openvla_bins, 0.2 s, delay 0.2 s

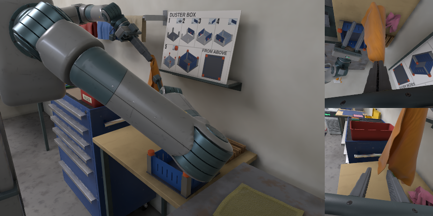R -60 1 1045, -34 15 93, 93 -13 36, 42. L -56 -220 1038, 65 76 0, 39 -33 86, 2. Base. Camera 1428, 1 -93 -36

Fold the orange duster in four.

127 128 132 128 128 128 78 128 128 128 128 128 128 1 128 128 128
